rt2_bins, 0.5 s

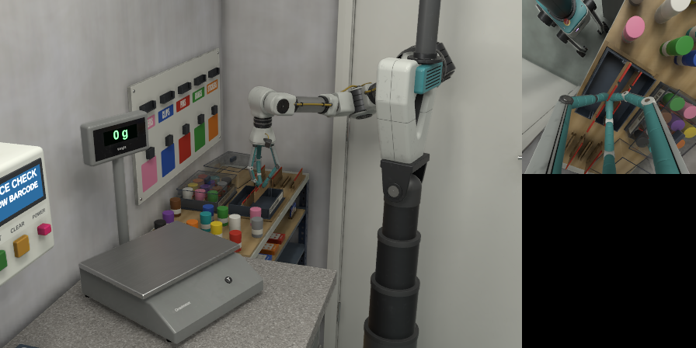R 521 -65 97, 2 1 -100, 96 30 2, 0, tips 0 -7 199, 4 4 199, -5 4 199. Base. Camera -602 1605 878, 52 -78 -35, -83 -56 0

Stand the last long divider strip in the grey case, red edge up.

0 127 128 121 128 134 127 232 128 128 128 129 127 128 128 128 128 128 128 128
